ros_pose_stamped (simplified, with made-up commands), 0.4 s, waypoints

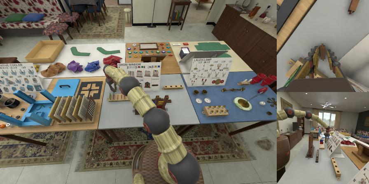R 672 462 22, 0 0 -100, 75 -67 0, 25. Base. Camera 7 200 915, 58 0 -82, 1 -100 1
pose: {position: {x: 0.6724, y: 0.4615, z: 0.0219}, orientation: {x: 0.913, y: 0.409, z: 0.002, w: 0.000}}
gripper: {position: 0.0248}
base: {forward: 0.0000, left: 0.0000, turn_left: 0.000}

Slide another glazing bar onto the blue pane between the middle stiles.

pose: {position: {x: 0.6718, y: 0.4609, z: 0.0223}, orientation: {x: 0.913, y: 0.409, z: 0.002, w: 0.000}}
gripper: {position: 0.0000}
base: {forward: 0.0000, left: 0.0001, turn_left: 0.000}
